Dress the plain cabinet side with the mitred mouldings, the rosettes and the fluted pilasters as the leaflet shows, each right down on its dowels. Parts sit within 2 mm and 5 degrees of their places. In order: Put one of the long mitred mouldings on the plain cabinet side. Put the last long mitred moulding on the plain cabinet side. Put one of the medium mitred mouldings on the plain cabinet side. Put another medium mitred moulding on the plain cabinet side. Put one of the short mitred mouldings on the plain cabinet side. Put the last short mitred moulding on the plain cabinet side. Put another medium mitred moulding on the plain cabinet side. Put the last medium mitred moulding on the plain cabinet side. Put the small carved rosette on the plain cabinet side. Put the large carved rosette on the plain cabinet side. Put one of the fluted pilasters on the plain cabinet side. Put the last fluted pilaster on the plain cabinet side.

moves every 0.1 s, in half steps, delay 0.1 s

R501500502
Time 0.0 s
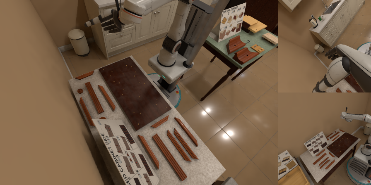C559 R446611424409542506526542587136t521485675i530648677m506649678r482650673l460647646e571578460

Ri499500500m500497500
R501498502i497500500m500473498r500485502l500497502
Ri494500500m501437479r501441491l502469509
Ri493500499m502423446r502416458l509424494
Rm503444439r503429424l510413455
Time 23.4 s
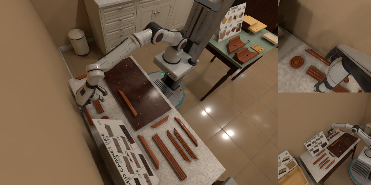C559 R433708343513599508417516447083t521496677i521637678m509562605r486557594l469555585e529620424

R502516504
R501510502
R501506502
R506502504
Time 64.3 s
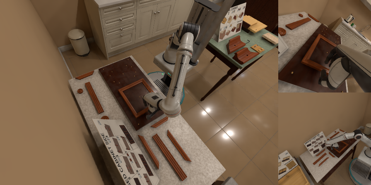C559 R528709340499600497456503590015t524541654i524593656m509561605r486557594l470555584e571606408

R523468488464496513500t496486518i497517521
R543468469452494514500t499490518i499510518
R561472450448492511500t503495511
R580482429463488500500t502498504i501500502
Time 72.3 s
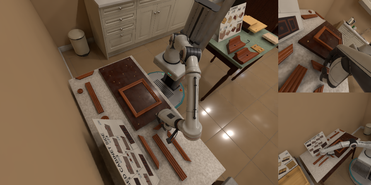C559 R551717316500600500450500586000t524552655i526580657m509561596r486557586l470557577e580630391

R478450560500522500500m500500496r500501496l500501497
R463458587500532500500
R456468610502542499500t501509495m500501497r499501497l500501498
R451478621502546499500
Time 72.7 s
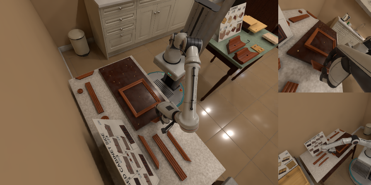C559 R546707328500600499463501593000t524552655i526580657m509561591r486558582l469558574e577617398

R451484621502546499500m500502498r499502499l500501499
R451490621504546498500
R450492623504546500500
R450492622504546500500m500501500r500502499
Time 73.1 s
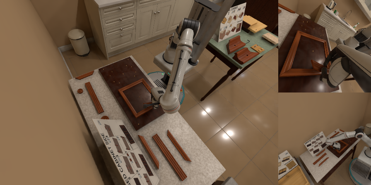C559 R535704353500600498496502600000t524552655i526580657m509563589r486560580l469559573e570602413

R451494621504548498500
R451496621504548498500
R450496623504546498500
R450496623502546499500
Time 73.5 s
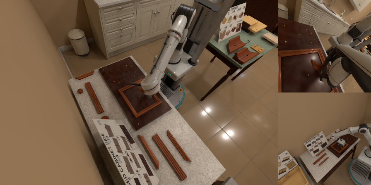C559 R525703378500600499530501595000t524552655i526580657m509564589r486561579l469560572e564593427

R450498622502546499500
R450500622504546500500
R449500620504546500500
R451502619502546499500
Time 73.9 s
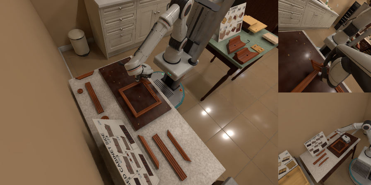C559 R514703404500600499561501579000t524552655i526580657m509564589r486561579l469560572e559588441

R451502619502544499500
R458506605503538501500
R464508585503532501500
R476516560503524501500
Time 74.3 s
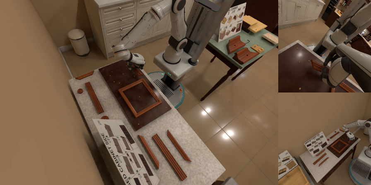C559 R503704428500600499583500556000t524552655i526580657m509564589r486561579l469560572e554587451

R486522539503514501500
R494522518503506501500
R498518505
R501512502
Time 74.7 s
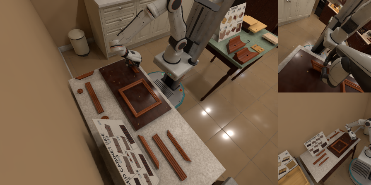C559 R499708437500600499589500545000t524552655i526580657m509564589r486561579l469560572e550588454

R503506501
hold
R500500500
hold
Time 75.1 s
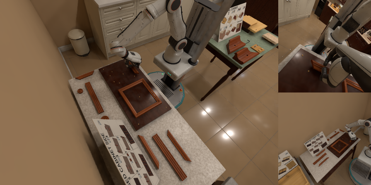C559 R499710437500600500589500545000t524552655i526580657m509564589r486561579l469560572e549589454

hold
R503502503499500503500
R506504504498500505500
R508504503498500505500
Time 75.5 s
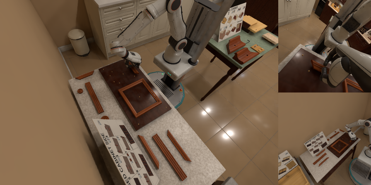C559 R499711437499600500589501545000t524552655i526580657m509564589r486561579l469560572e549588454

R508502503497500503500
R503502503
Rt502510495i501492496
hold
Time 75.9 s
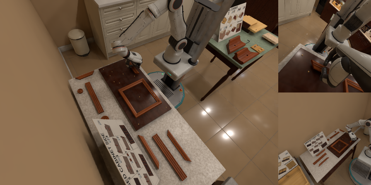C559 R500712438497600498589504545000t524552655i526580657m509564589r486561579l469560572e551587455

hold
hold
R503500501
R505502502
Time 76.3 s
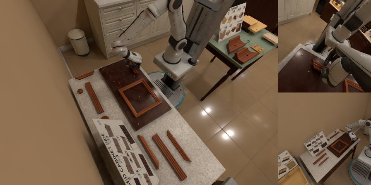C559 R500712438497600498589504545000t525552654i526580657m509564589r486561579l469560572e551587455

R506504504498500501500
R505506502
R504504500
R504504500
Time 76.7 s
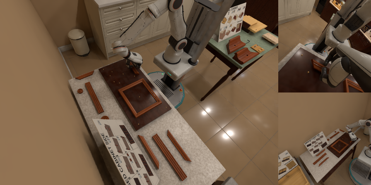C559 R501713438496600497589504545000t525552654i526580657m509564589r486561579l469560572e552587455

R503504501
R501504502
R501506502
R500508500
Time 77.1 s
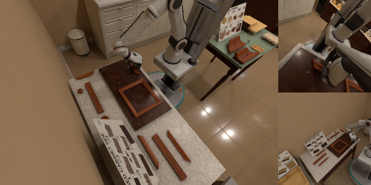C559 R501714438496600497589504545000t525553654i526581658m509564589r486561579l469560572e552587455

R501498502
hold
hold
R500500500
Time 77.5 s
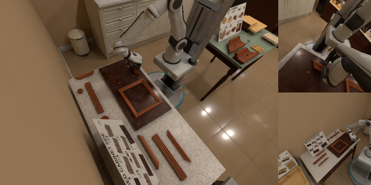C559 R501714438496600497589504545000t524553654i526581658m509564589r486561579l469560572e551587455

hold
hold
hold
R497500499507500491500
R494500496514500477500
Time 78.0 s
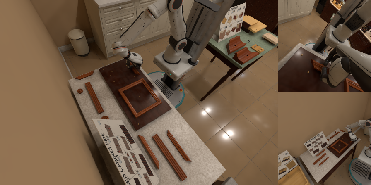C559 R501714438496600497589504545000t524553654i526581658m509564589r486561579l469560572e551587455

R494504496513500479500
R499508498
R503506501502500499500
Rt501508497i502490495
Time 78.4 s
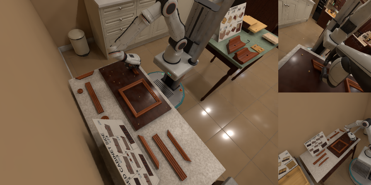C559 R500714438508600505589491545000t525553654i526581657m509564589r486561579l469560572e543593451

hold
hold
R501498502
hold
